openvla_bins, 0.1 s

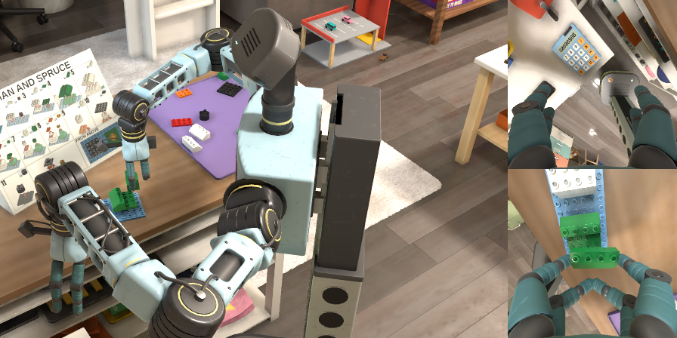R -301 21 1769, -3 77 63, -24 -62 75, 56, tips 19 -33 130, 19 39 131, -19 5 125, -19 -5 125. L -317 200 1237, -3 78 63, 14 -62 77, 112, tips 19 66 131, 19 -66 131, -19 -66 131, -19 66 131. Base. Camera 1231, 3 -78 -63

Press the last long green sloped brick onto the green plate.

127 130 127 128 126 126 96 128 128 128 128 128 128 128 128 128 128 128 128 128 128 128 128 128 128 255 128 128 128 128 128 128 128 128 128 128 128 128 128 128 128
